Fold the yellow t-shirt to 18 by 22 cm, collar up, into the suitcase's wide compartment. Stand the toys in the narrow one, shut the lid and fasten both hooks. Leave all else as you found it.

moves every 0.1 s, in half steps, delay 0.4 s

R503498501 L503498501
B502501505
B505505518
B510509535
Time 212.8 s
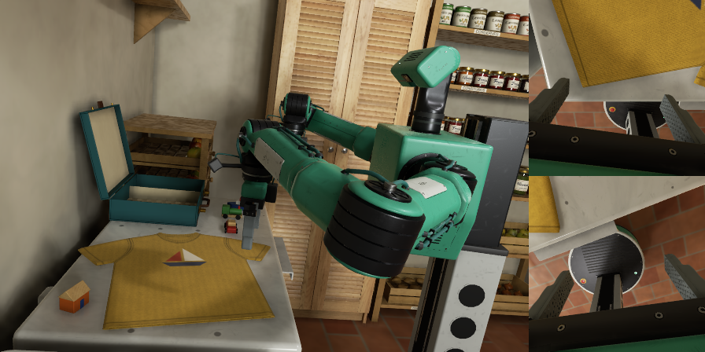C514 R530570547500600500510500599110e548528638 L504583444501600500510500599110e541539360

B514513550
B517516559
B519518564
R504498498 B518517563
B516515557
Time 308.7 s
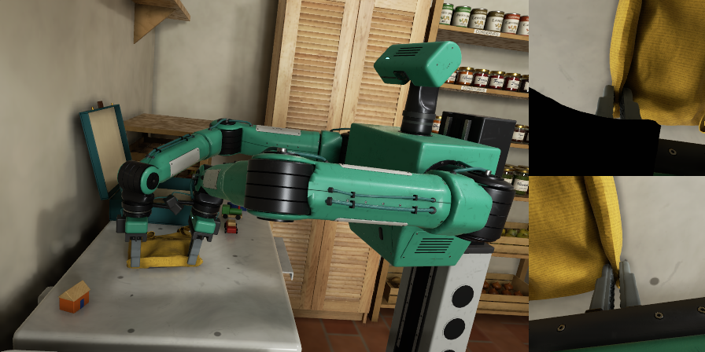C514 R437616463500600500528500404007e479544546 L468617474483598496472499596009e513538393

R501504502
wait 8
R501506502
hold
hold
R501504502
hold
L501506502
hold
L502504499
R501506502
hold
hold
hold
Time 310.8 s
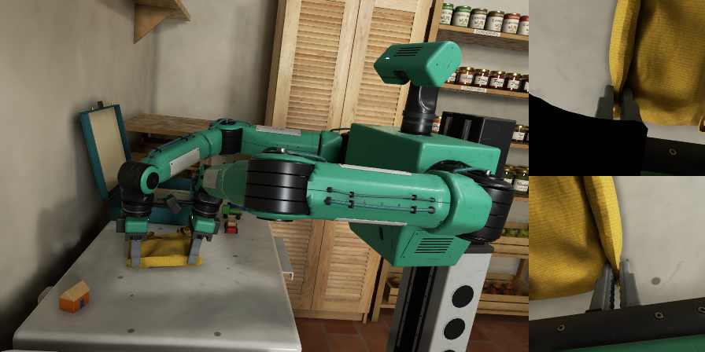C514 R437616464500600500528500404007e479545546 L468617474483598496472499596009e513538394

R501504502
hold
hold
hold
R501506502
hold
R501504502
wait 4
R501506502
hold
hold
R501504502
hold
hold
R501506502
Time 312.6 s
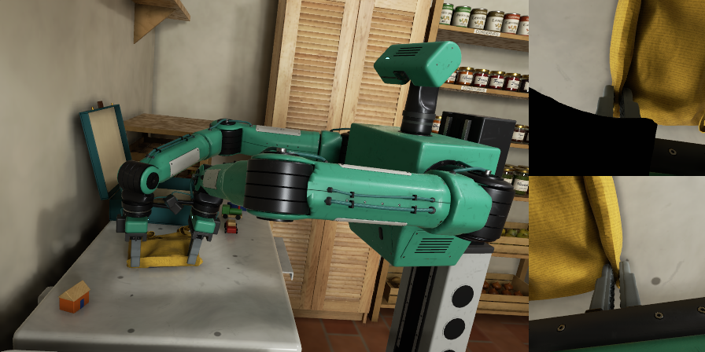C514 R437616464500600500528500404007e479545546 L468617474483598496472499596009e513538394

hold
hold
R501504502
hold
R501506502 L501506502
hold
L502504499
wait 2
R501498502 L503500501
R500492504 L503494501
R500480504 L501484502
R500464504500500500500 L501470502498498501500
R501454506 L502460504
R502448508 L503452507
R501446511e501472502 L502448508
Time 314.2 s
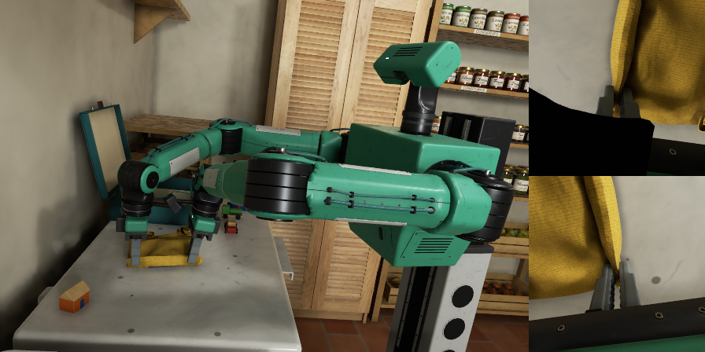C514 R437616464500600500528500404007e479544547 L468616474483599496472499596008e513538394

R499446512 L499446512e501472511
R498446510 L499446512e500470513
R500448509 L498446510e500474513
R500448509 L500448509
R500446509 L500446509
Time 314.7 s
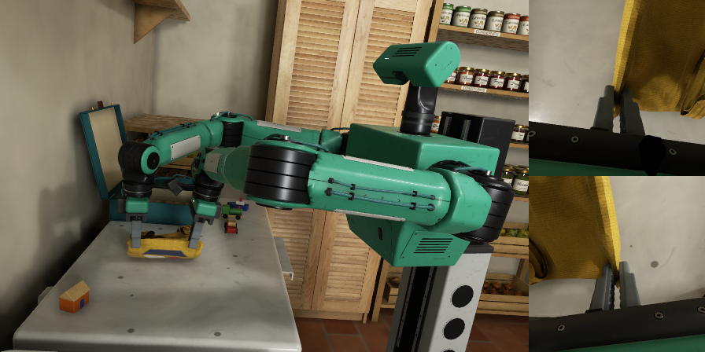C514 R436604466500600500528500404007e479538549 L468605476483598495472500596008e513533394

R500444509 L500448509
R501446506 L501448506
R500446504 L503446505
R501446502 L503446501e505474506
R504446498 L502446499e507470506
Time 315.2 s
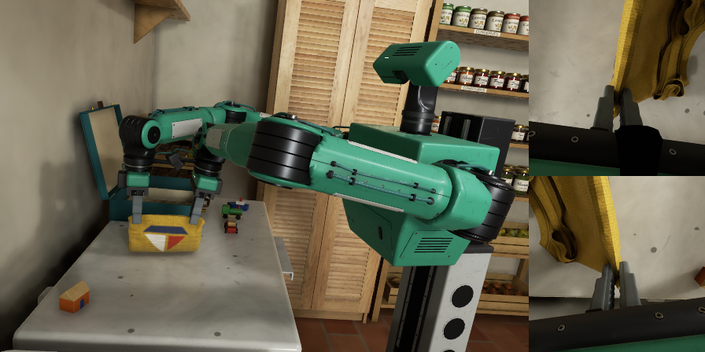C514 R436590469500600500528500404007e480531552 L467591479483598495472500596008e514525397

R504446498 L504446498
R504448498 L504448498
R503450496e504476485 L503450496
R505454496 L504454494
R505460496 L504460494
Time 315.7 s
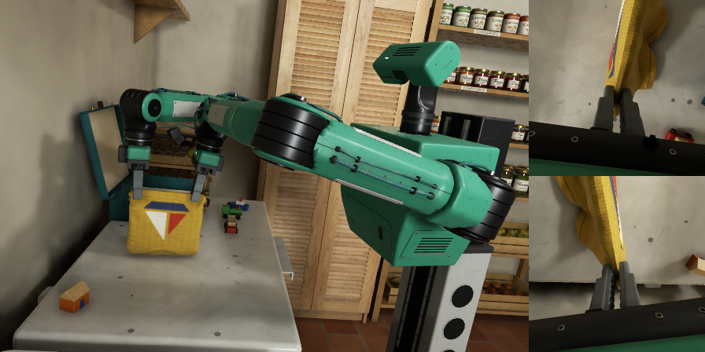C514 R435573470500600500528500404007e481523552 L466575480483598495472500596008e516516399

R502470495 L505472496
R503482496 L504482498
hold
hold
R502498499
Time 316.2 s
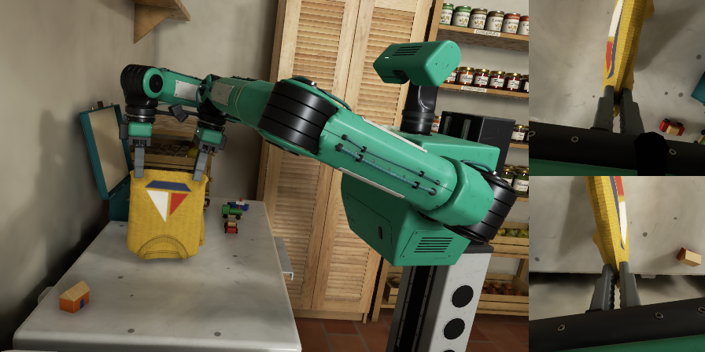C514 R435562470500600500528500404007e482518550 L466563479483598495472500596008e518511398

hold
L504498498
hold
hold
hold
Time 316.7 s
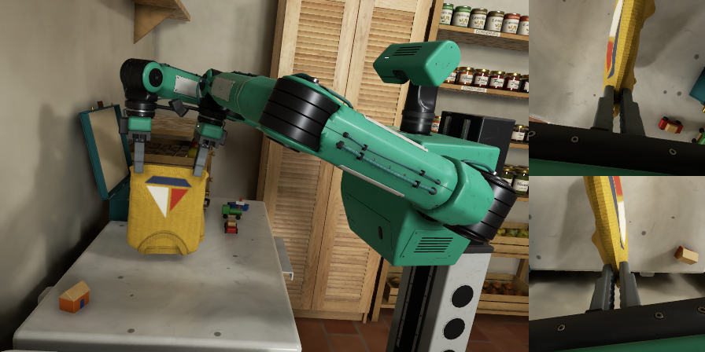C514 R435560469500600500528500404007e483517549 L467561479483598495472500596008e518510399

hold
hold
hold
hold
R503496501500504500500 L503496496499504498500
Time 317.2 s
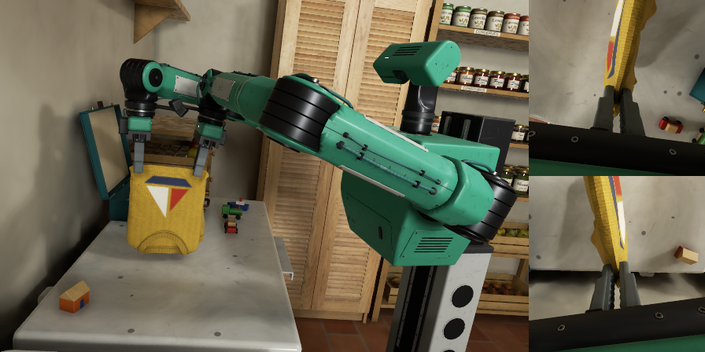C514 R435560469500600500528500404007e483517549 L467561479483598495472500596008e518510398

R503492501499508498500 L504494494497508499500
R504488503499512498500 L506490489498512501500
R504486503498516501500 L508486485498518501500
R504484505498522501500 L508484479497524499500
R503482507498528501500e504490503 L507482477497528499500
R504480509497530499500e504488505 L506482475497530499500
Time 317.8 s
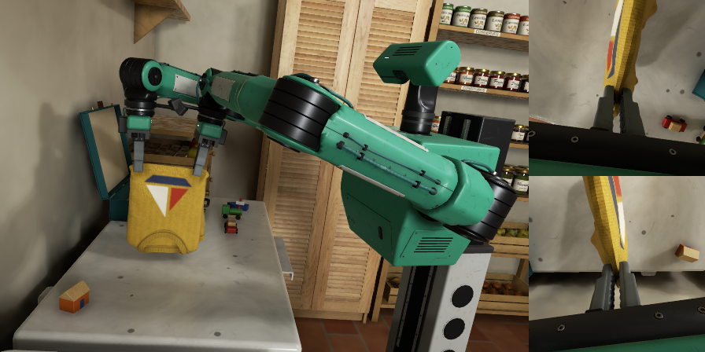C514 R435559470501600499522499403007e483517550 L467560478483598495477501597008e518510397

R505480511497532499500e503490505 L505480473497532499500
R505482511498534501500 L505480473498534501500
R505480511498534501500 L502482472498534501500
R508480512498534501500 L501482473497534499500e510500478
R508482512498534501500 L502482475496532500500
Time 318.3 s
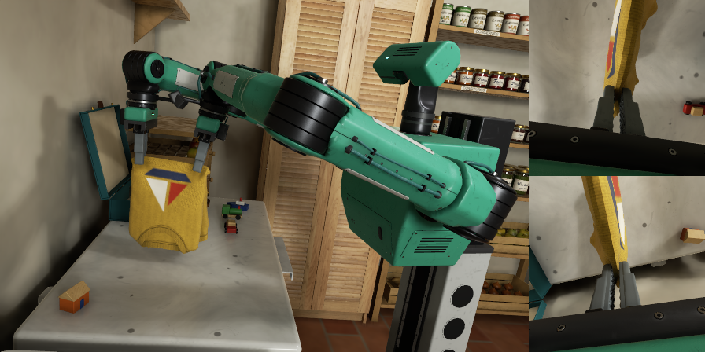C514 R436555472501600497499497400007e484515552 L468556472483598497501503600008e520510392

R510482513498534501500 L500480476496534502500
R511482510496534502500 L497480475496534502500
R513480509496534502500e506486513 L496482473496534502500
R513480509498532501500e508486512 L498482477498534501500
R515480508498534501500e507488510 L496480478498534501500
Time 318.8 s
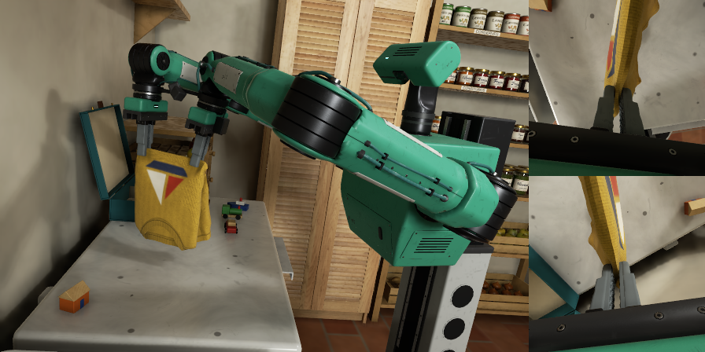C514 R437550475499600495467495406007e485512556 L468551465482598500533506594008e523510385

R517480508499534503500e509484509 L493480477496534502500
R517484508499534503500 L492484477496532502500
R517490508498534501500 L492490479498532501500
R516496506498532501500 L491496480499534503500
R518498505499534503500 L489498481499534503500
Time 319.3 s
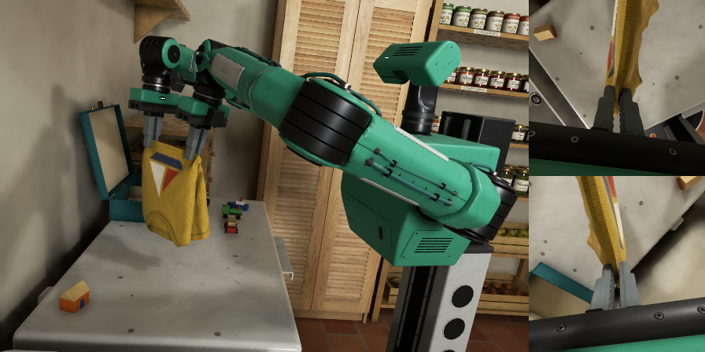C514 R440545478495600494438492422007e487508561 L466547458482598504562508578008e525511380

R521498503499534503500 L489498481497534504500
R521496503499532503500 L490498483497534504500e501508493
R521496501499532503500 L489498485499532503500
R520498500499530503500e505490502 L490496487499528503500
R518500500499524503500e505490502 L490498489499524503500
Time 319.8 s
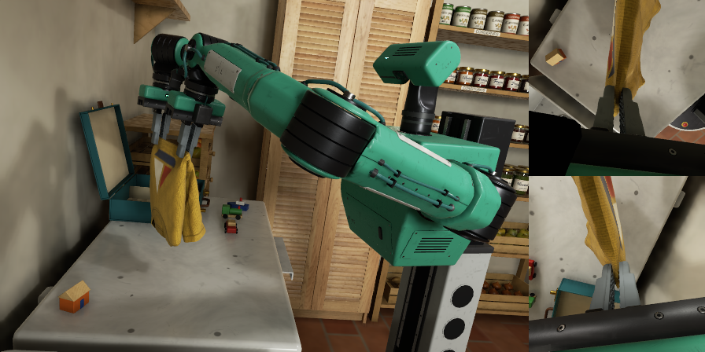C514 R445544479491599494415489448007e490505566 L462545452482598509585512551008e526514375

R513498500499520503500e504492500 L492498493498520501500
R511496499500514500500 L496498495500514500500
R509498500500508500500 L499498498501508502500
L501498497
R504498500500502500500 L502498499500502500500
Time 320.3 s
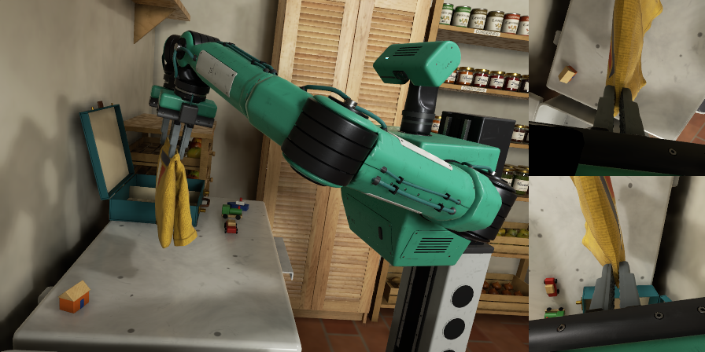C514 R449544480487599496405487470007e491503568 L459545449482598512595514529008e526516373

hold
hold
R502498499
hold
hold
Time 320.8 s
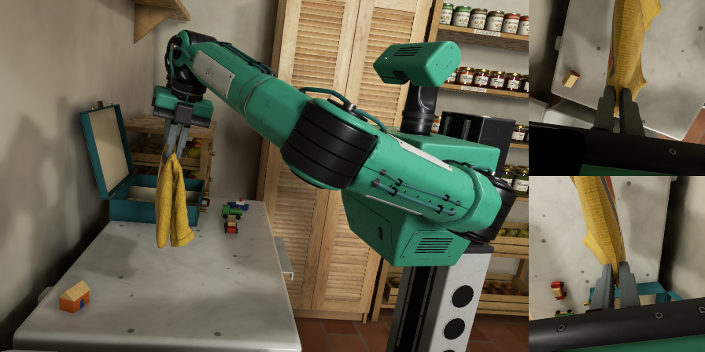C514 R450544480487599497404487476007e492502568 L458545449483598513596514523008e526517373

hold
hold
hold
hold
hold
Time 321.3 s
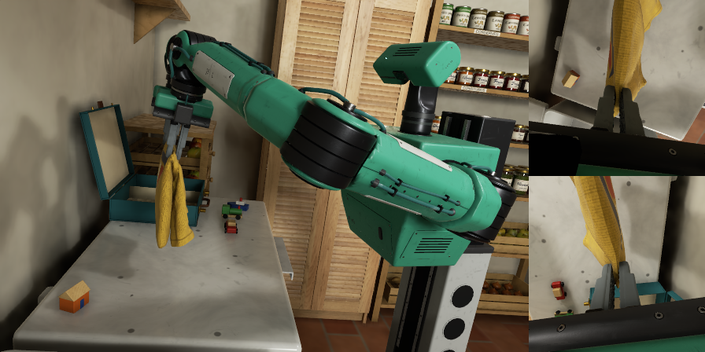C514 R450544480487599497404487476007e492502568 L458545449483598513596514523008e526517373

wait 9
B500495498
B499485495
B498473492
B498462489
B497453486
B497447484
B496442482
B496438481
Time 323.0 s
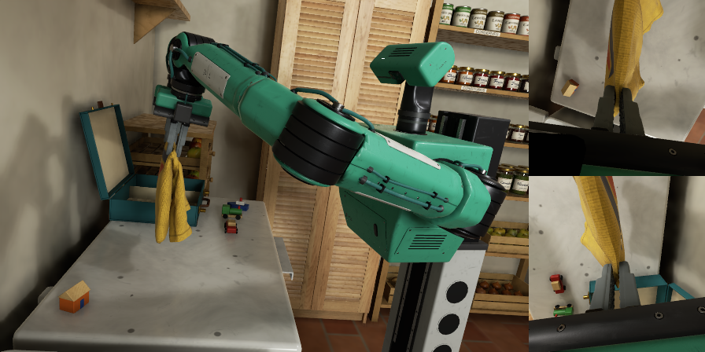C514 R448544493487599498403487479007e492502581 L456545462483598514597514521008e521517386

B496436480
B496437480
B496440481
B496446483
R504496494 B497453485
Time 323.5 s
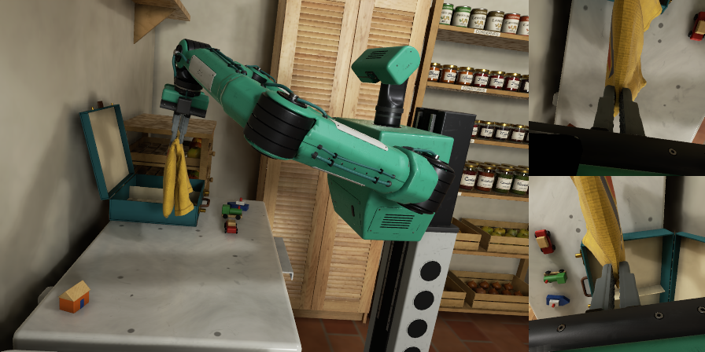C514 R444544533487599498402487485007e493502613 L449545501484598515598514515007e512517416

B497462488
B498472491
B499483495
hold
hold
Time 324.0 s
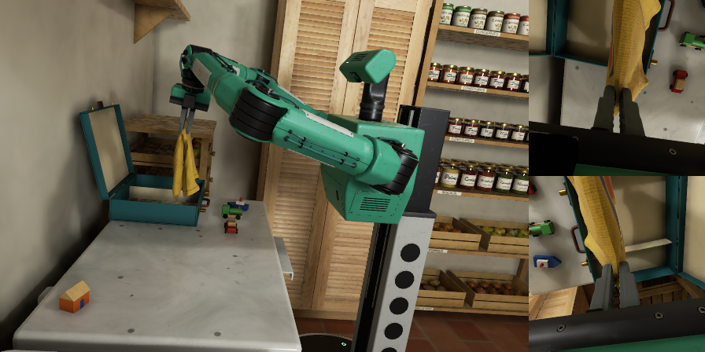C514 R442544575487599498401487491007e497502652 L446545543485598515599514508007e502517455

hold
hold
hold
hold
hold
